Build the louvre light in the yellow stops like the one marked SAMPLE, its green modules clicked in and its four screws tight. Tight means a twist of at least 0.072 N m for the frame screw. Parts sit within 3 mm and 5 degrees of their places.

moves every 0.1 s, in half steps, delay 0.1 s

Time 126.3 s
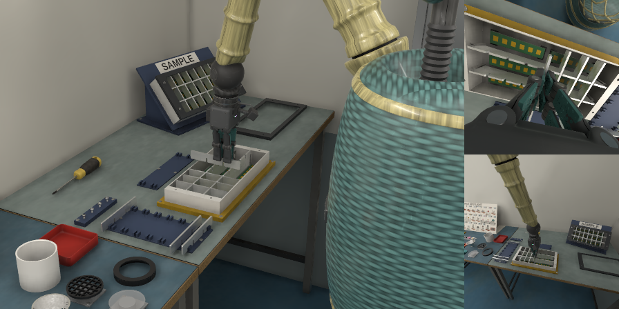C525 R498676626498600502458500409003e528508587

hold
R511504491500500504500
R522510487499500506500
R517512490
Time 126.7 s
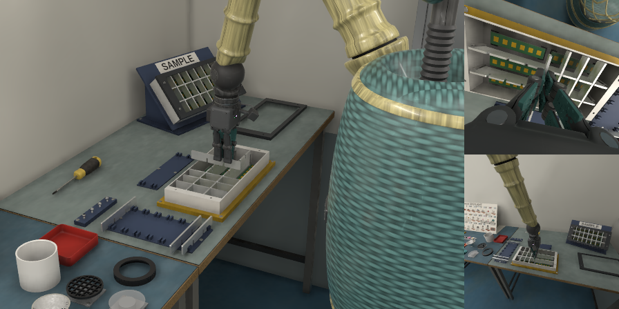C525 R499677625496600502458500409003e531508590

R506512497
R502508496
R502504496
R502504498499500496500
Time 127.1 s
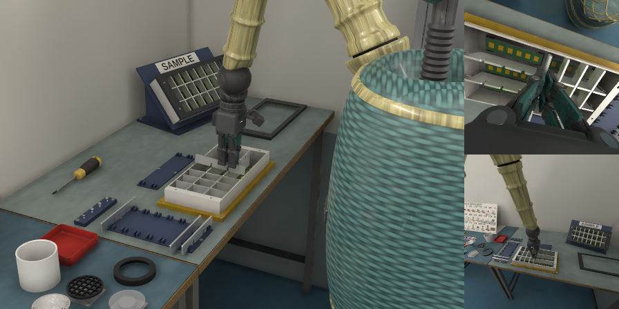C525 R501679624495600502459500409003e531509592

R498508500497500492500
R496510500497500492500
R498514500
R502520500
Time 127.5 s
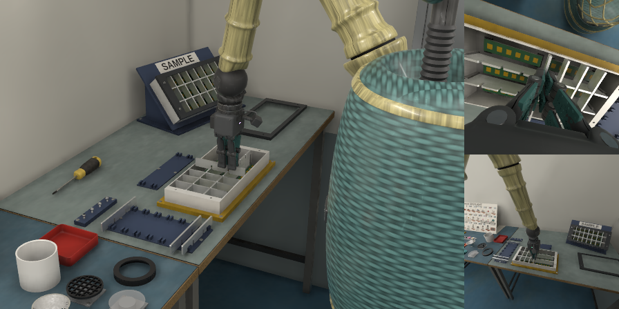C525 R501682624500600500459500409003e525511590

R500524500
R500518500
R500506500
hold
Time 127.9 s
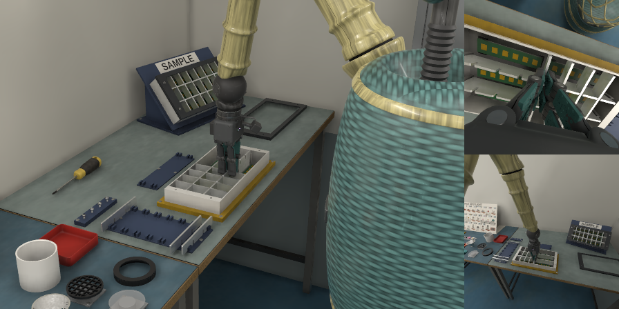C525 R501685624500600500459500409003e524514593

hold
hold
R500500500
hold
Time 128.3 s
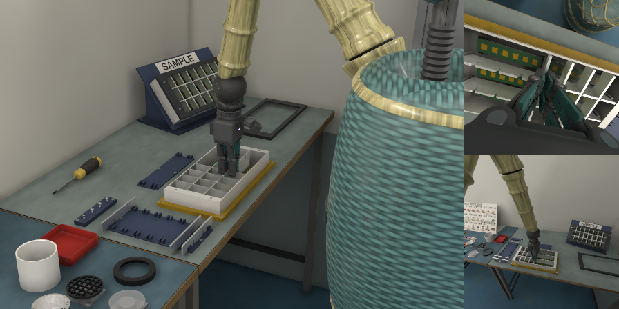C525 R501685624500600500459500409003e524514593

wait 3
R500500500500500500510
R500500500500500500507
hold
hold
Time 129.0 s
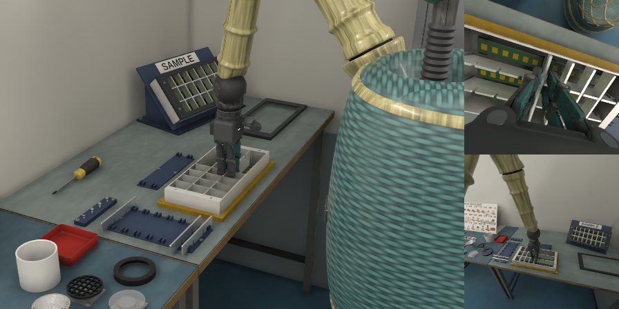C525 R501685624500600500459500409013e524514593

R500482498
R498452498500498500500
R478438483500484500500
R441448458500458500500
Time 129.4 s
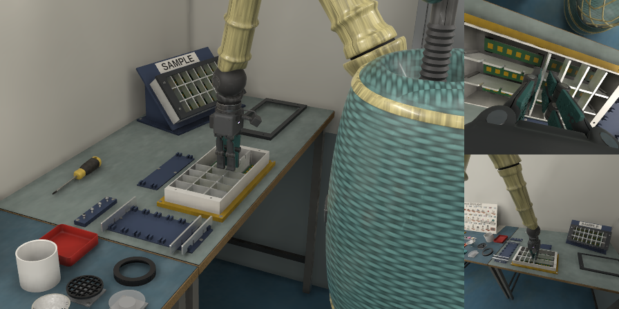C525 R499677623500600500463500407013e528508587

R410470443500438500500
R399488439500430500500
R399498435500428500500
R397500433500428502500
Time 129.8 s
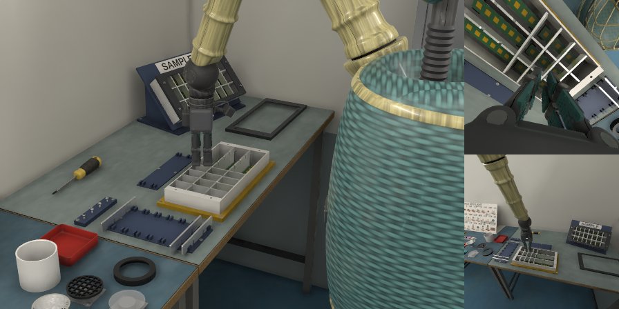C525 R478673609500600500513500401013e523508578

R397500433498428502500
R397500435498428502500e467520494
R399500437500428502500e465524494
R397502433500428502500e465528504
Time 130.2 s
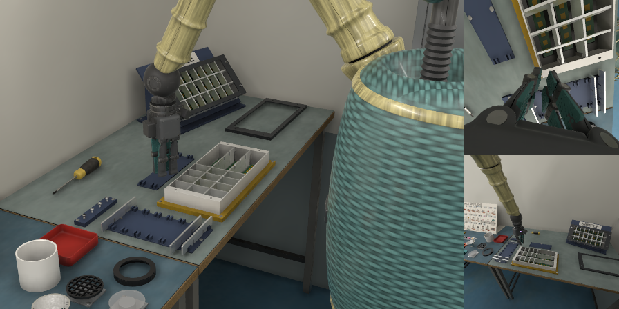C525 R452673593500600501569500428013e515513575

R405510438498432502500e460534511
R418528447498440502500e452542512
R442542463498458502500e454544512
R474546483500482502500e464536512
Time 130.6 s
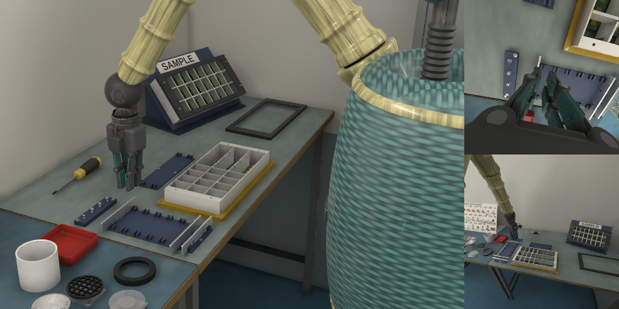C525 R438678583501600500590499457013e505521576

R494534497e479522509
R502514502e493510505
Re500502502
hold
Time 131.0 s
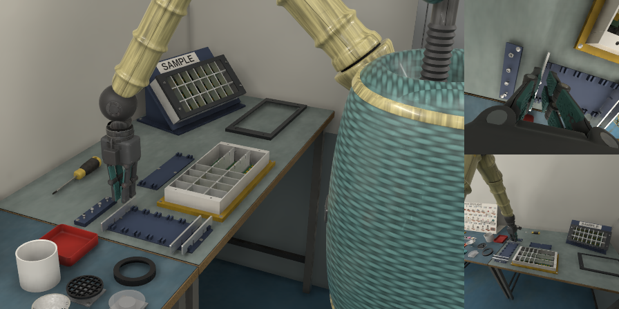C525 R437683583500600500591500459013e502524577

hold
R500516502
R500532504
R500536504
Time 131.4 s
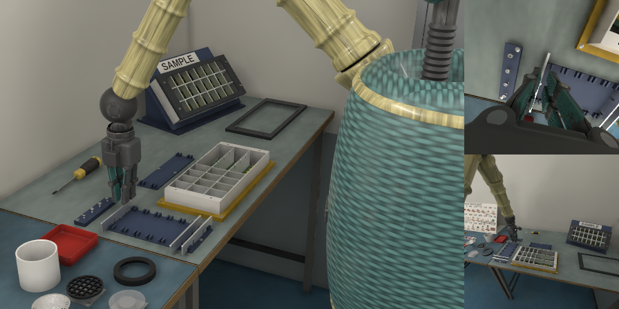C525 R437686583500600500591500459013e500526578

R500530502
R502516500
hold
hold
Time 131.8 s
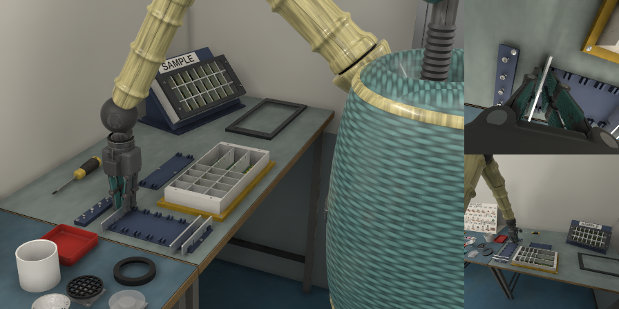C525 R437690583500600500591500459013e498529578

R500500498500500498487
hold
hold
hold
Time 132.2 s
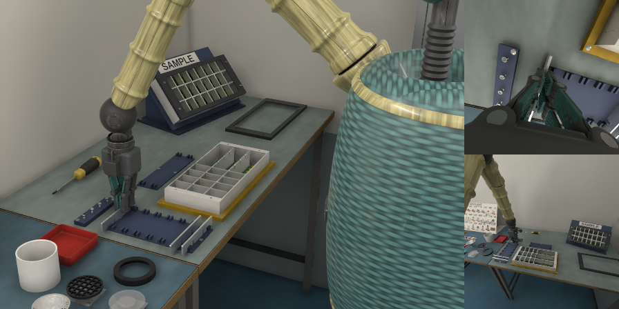C525 R437690583501600500591499459003e498529578

hold
hold
R500480500
R502456502500502500500
R513434508500508502500
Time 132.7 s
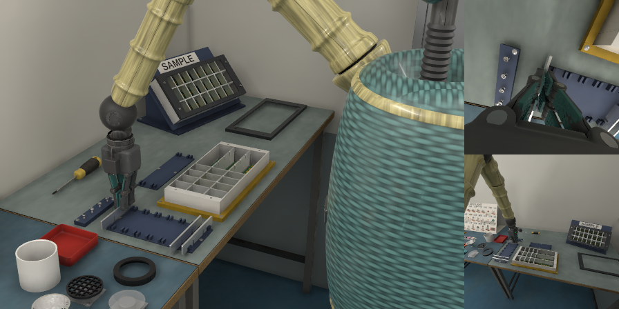C525 R437684584500600500590500457003e501526578

R528428520500518500500
R553448541500538500500
R577478560498554500500
R588496569498562500500
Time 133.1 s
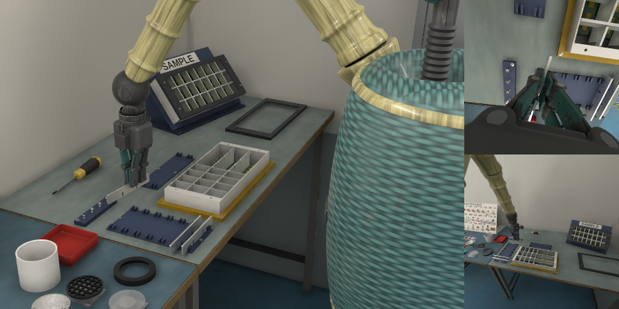C525 R448675592499600499576500435003e512516579

R592500572500564500500
R592500570500564500500
R590498570500564500500e529482508
R592500570500564498500e527484507
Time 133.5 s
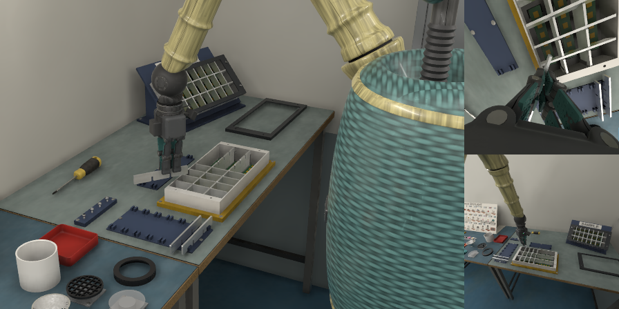C525 R471675610498600499531500405003e521511583

R592500570502562498500
R590500570502562500500
R588498569502562500500
R583502565500558498500
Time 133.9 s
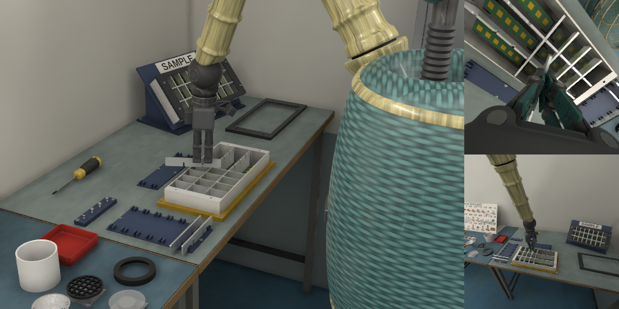C525 R489675624497600500489500401003e529509589

R571502557500550498500
R553506541502538498500
R535508525502524498500
R515506512
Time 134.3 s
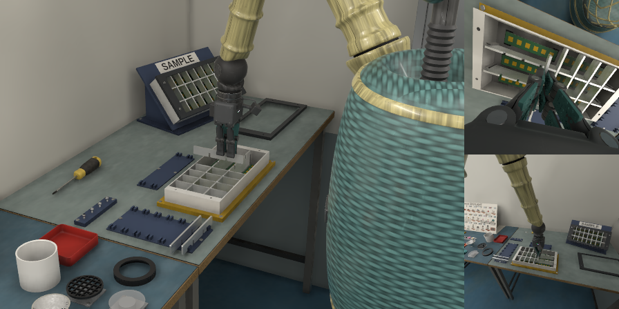C525 R501676634498600501459500409003e532509593

R503502504500502500500
hold
hold
R511504491502500502500
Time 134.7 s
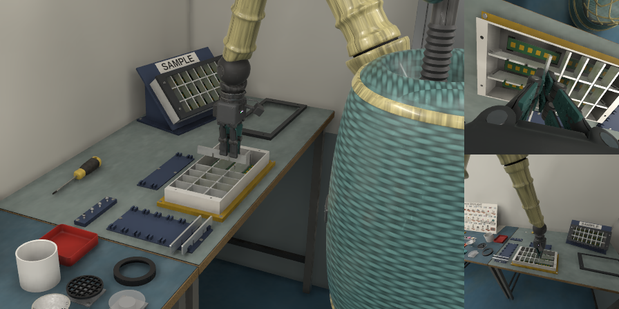C525 R502676634497600501459500409003e532509594

R520508486503500504500
R517512492
R506512497
R500508498
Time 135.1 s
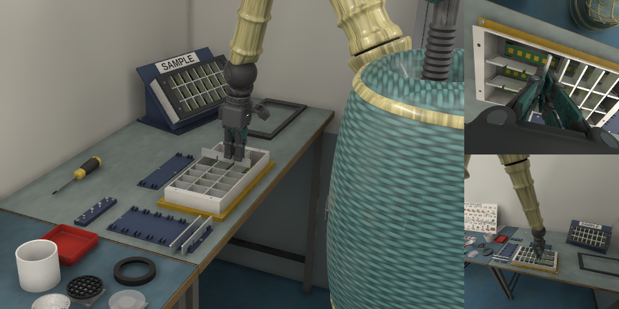C525 R505679633495600502459500409003e534509597

R502502496
R502502498499500496500
R500508500497500492500
R496512500497500492500
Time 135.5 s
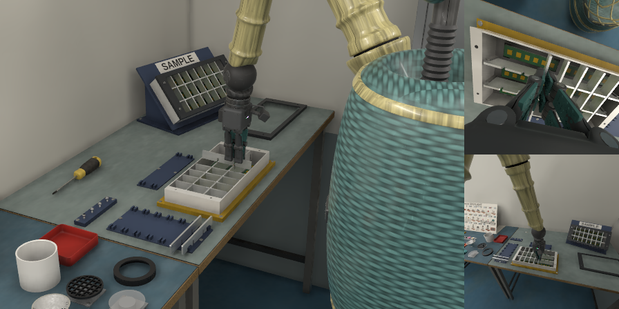C525 R505680632499600501459500409003e531511596

R496514500
R502520500
R502526500
R500518500
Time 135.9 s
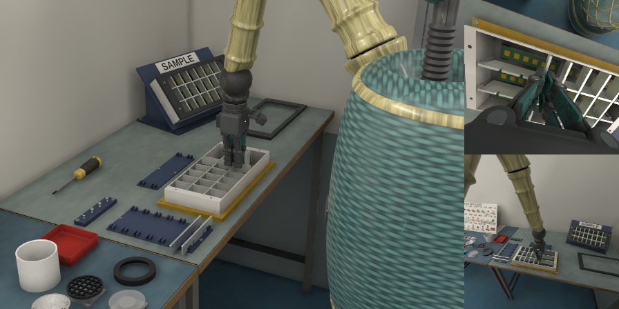C525 R505685632500600500459500409003e528514598

hold
hold
hold
hold
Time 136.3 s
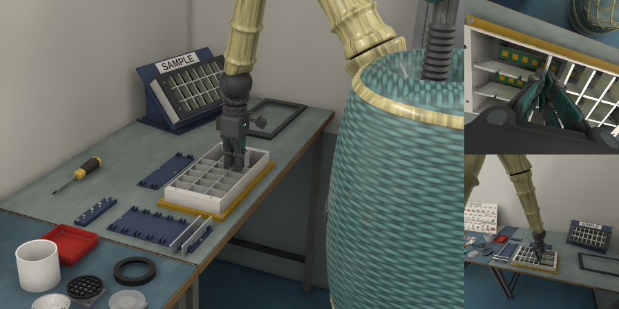C525 R505685632500600500459500409003e527514599

R500500500500500500510
R500500500500500500507
hold
hold
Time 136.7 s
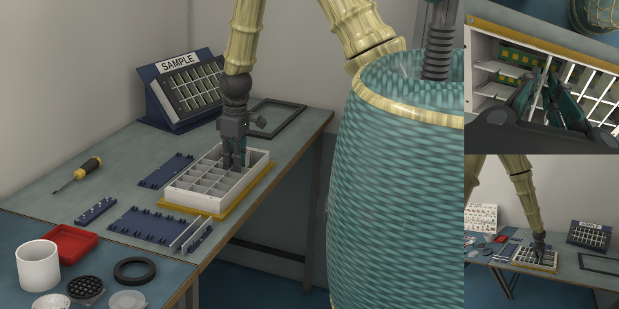C525 R505685633500600500459500409013e527514599

R500482498
R500454498
R493440475500514500500
R482446435500534500500
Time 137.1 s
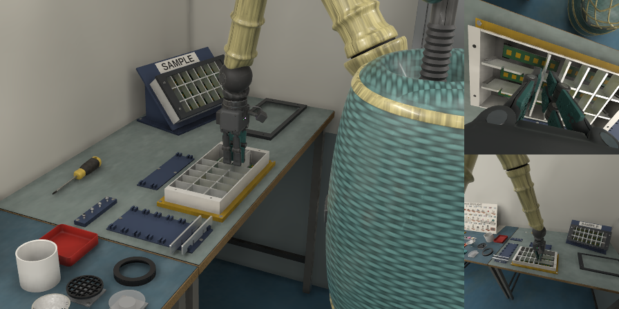C525 R504676629500600500452500412013e530509592

R480464431502536500500
R491486463500520500500e507486473
Re527494526
Re533498540
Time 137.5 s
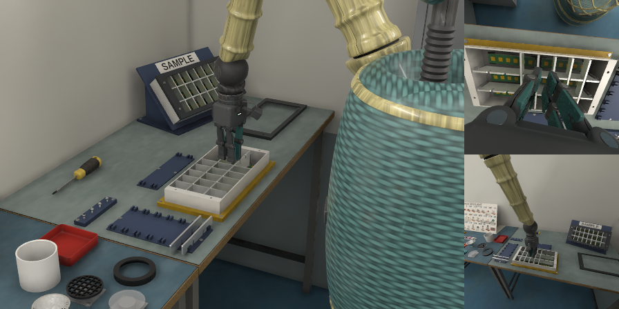C525 R502673622500600500441500420013e531505583

Re531498540
R497498496e530498536
Re530500534
Re530500534
